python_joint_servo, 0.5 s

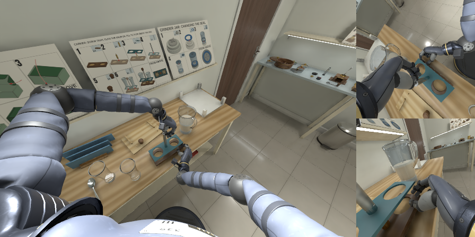R joints 38 -3 -114 50 -38 -70 -172, 528 81 33, 66 57 -50, 74 -62 26, 15, tips 16 31 125, 23 61 126, 6 60 125, -10 40 66, -21 39 60. L joints 88 42 -112 100 84 -50 0, 492 158 213, -16 28 -95, -48 81 33, 0, tips 19 -53 118, 26 -56 124, 7 -52 123, -10 -43 56, -22 -42 51. Torso joints 917. Base. Head 11 48. Camera 124 14 778, 66 13 -74, 20 -98 0
right.servo_j([0.668, -0.055, -1.982, 0.872, -0.656, -1.215, -3.000])
right.gripper.move(0.015)
right.move_thumb(0.016, 0.031, 0.125)
right.move_index(0.023, 0.061, 0.126)
right.move_middle(0.006, 0.060, 0.125)
right.move_ring(-0.010, 0.040, 0.066)
right.move_little(-0.021, 0.039, 0.060)
left.servo_j([1.536, 0.735, -1.953, 1.748, 1.462, -0.864, 0.005])
left.gripper.move(0.000)
left.move_thumb(0.019, -0.053, 0.118)
left.move_index(0.026, -0.056, 0.124)
left.move_middle(0.007, -0.052, 0.123)
left.move_ring(-0.010, -0.043, 0.056)
left.move_little(-0.022, -0.042, 0.051)
torso.move(0.917)
base.move(0.000, 0.000, 0.000)
head.move(0.200, 0.834)

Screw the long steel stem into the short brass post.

right.servo_j([0.657, -0.063, -1.987, 0.831, -0.647, -1.186, -2.992])
right.gripper.move(0.020)
right.move_thumb(0.006, 0.027, 0.125)
right.move_middle(0.005, 0.062, 0.127)
left.servo_j([1.498, 0.696, -1.903, 1.641, 1.706, -0.967, -0.758])
left.move_thumb(0.019, -0.069, 0.109)
left.move_index(0.020, -0.041, 0.118)
left.move_middle(0.005, -0.041, 0.117)
left.move_little(-0.021, -0.042, 0.051)
